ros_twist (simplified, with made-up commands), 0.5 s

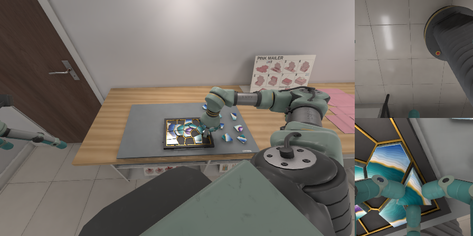R 353 -385 49, 0 -1 -100, -100 -8 0, 23, tips 0 -20 132, 16 9 132, -17 9 132. L 395 221 316, 0 0 -100, 0 -100 0, 142, tips 0 82 147, 71 -41 147, -71 -41 147. Base. Head -31 48. Camera 93 -41 611, 57 -34 -75, -51 -86 0

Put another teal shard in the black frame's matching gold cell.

right_twist: {linear: {x: -0.001, y: 0.002, z: -0.009}, angular: {x: 0.02, y: 0.00, z: -0.01}}
right_gripper: {position: 0.008}
right_thumb: {thumb_x: 0.000, thumb_y: 0.003, thumb_z: -0.002}
right_index: {index_x: 0.000, index_y: -0.002, index_z: 0.000}
right_middle: {middle_x: 0.001, middle_y: -0.003, middle_z: -0.001}
left_twist: {linear: {x: 0.000, y: -0.001, z: 0.000}, angular: {x: 0.00, y: 0.00, z: 0.00}}
left_gripper: {position: 0.142}
left_thumb: {thumb_x: 0.000, thumb_y: 0.000, thumb_z: 0.000}
left_index: {index_x: 0.000, index_y: 0.000, index_z: 0.000}
left_middle: {middle_x: 0.000, middle_y: 0.000, middle_z: 0.000}
cmd_vel: {linear: {x: 0.000, y: 0.000}, angular: {z: 0.000}}
head: {pan: 0.00, tilt: 0.00}
